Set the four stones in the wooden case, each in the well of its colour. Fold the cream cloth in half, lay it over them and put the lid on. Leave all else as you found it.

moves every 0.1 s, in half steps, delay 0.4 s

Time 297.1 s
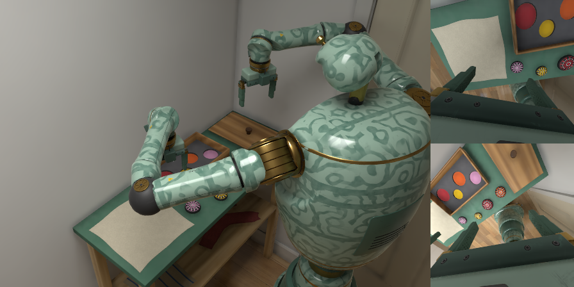C539 R542711566500600500588500547110e614650569 L468744507500600500589500546110e464694434

hold
B500502502
B499509508
R499498498 L499500498 B498518515
B496526522
B495533529
B494540535
B494544538
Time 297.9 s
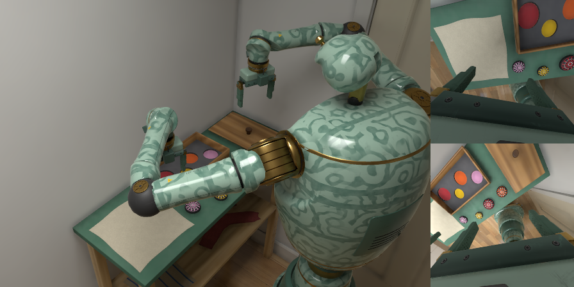C539 R537711563500600500587500549110e609650567 L465743502500600500588500548110e462694429

B493546540
B493547541
B493546539
B494542536
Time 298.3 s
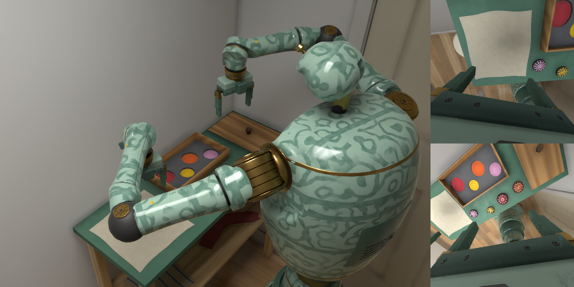C539 R515711547500600500582500557110e586650558 L449744479500600500583500556110e453694406

R503500501 B495537532
B496530526
B497522519
B498513512
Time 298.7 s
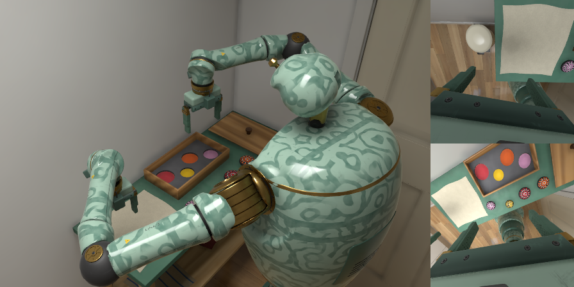C539 R491711525500600500575500566110e560650545 L432744451500600501576499565110e445694379

hold
hold
hold
hold
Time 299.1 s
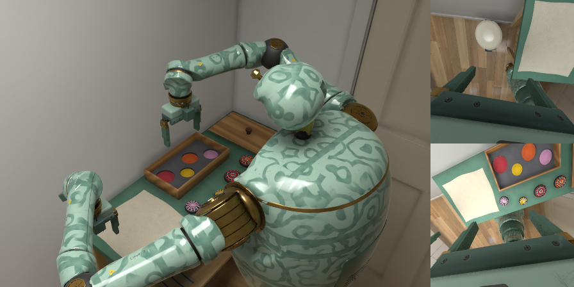C539 R479711512500600500571499571110e548650537 L425744434500600501572499570110e442694364

hold
E494500
E474500
E444500
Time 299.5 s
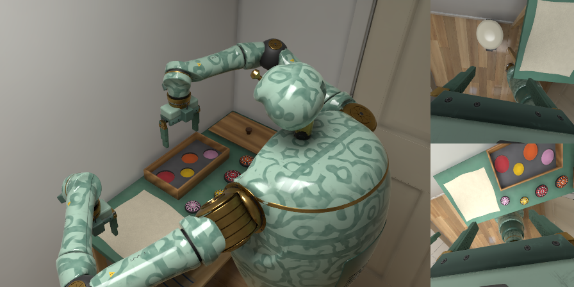C539 R479711513500600500571500571110e547650536 L425744435500600500572500570110e442694364

E418500
E410500
E426500
hold
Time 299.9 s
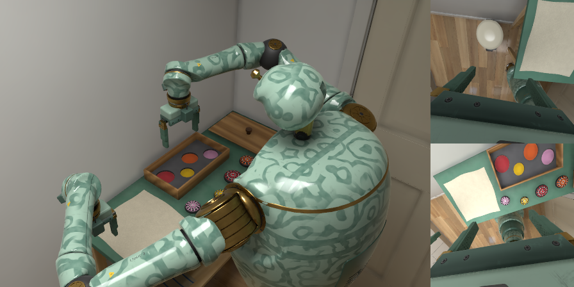C539 R479711512500600500571500571110e547650536 L425744435500600500572500570110e442694364

hold
hold
hold
hold
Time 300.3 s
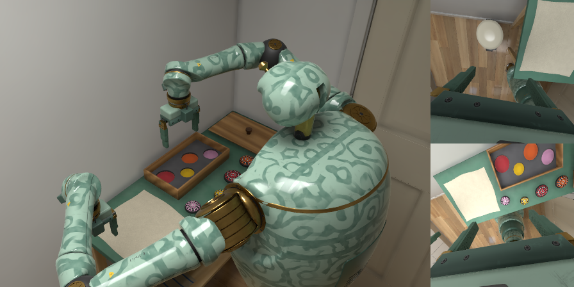C539 R479711513500600500571500571110e547650536 L425744435500600500572500570110e442694364

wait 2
R519498518500502500497 L501498507500508500494
R540498537500504500492 L502498514500516500484
R560498559500508500500 L505498523500524500500
R574498571500508500494 L506498527500530500489
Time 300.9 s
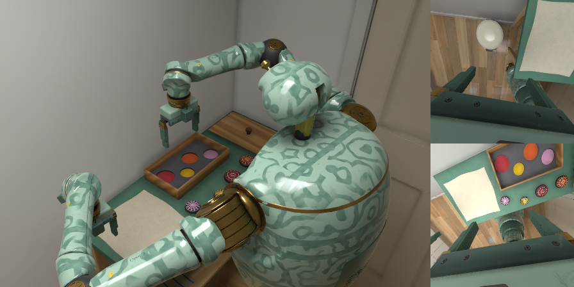C539 R479711512500600500571500571110e547650536 L425744435500600500572500570110e442694364

R579498577500508500500 L505500528500534500500
R579498577500510500495 L503498530500534500490
R579498577500510500500 L503498530500534500500
R580498578501510499494 L503498530501534501490
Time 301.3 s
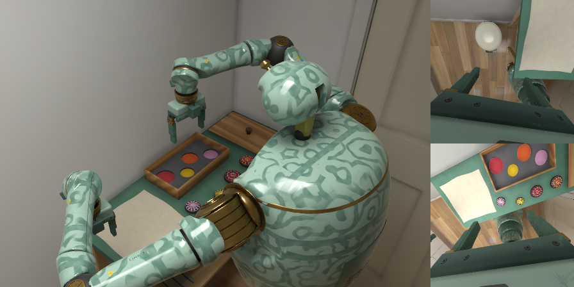C539 R488711521500600500574500568096e559649545 L426744438500600500580499560083e441697368

R582498577500510497500 L503498530501534501500
R582498577499510499500 L505498528500534500497
R580498578500508500500 L505500528499532501500
R582498580501508499500 L504498531500532500500
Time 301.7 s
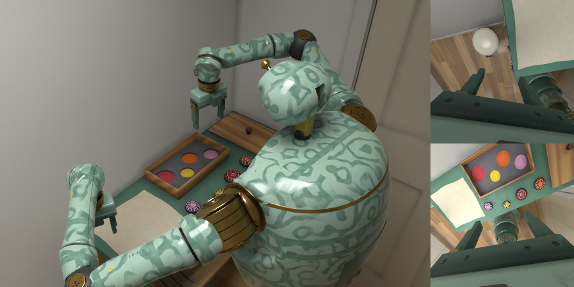C539 R504711537499600500578501563085e578649553 L426743445501600500592499538063e440700374

R580500578501510499500 L503498530500534500500
R576512574500510500500 L503498530501534501500e500518533
R557544556500510500500 L503500530501534501500e503518533
R537578537501510499500 L505500528500534500500e503516533
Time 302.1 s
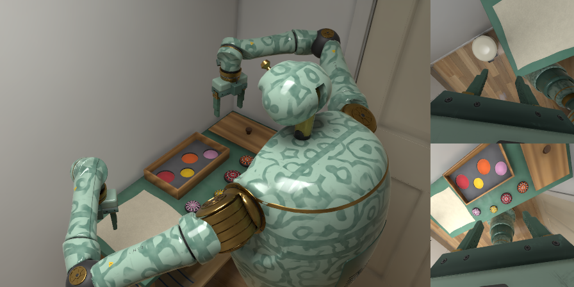C539 R521710553499600500582501558085e596651556 L427743451500600500599500515060e439702381

R518600519501510499500 L502500528500534500500
R508608509501510499500 L502502528500532500500
R505610506500508500500 L502506528501532501500
R506610503500508500500 L503510527501534501500
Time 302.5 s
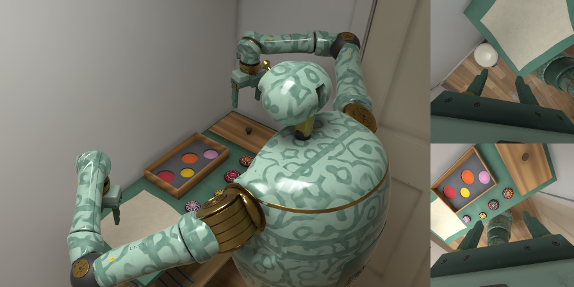C539 R536719567499600500586501551085e608656556 L428743458500600500599500487060e440705388

R506610503501510501500 L505514526500534500500
R504608504501510501500 L502516523499534501500
R504608504501510501500 L502520520501534501500
R504604504501508501500 L504522516501532501500
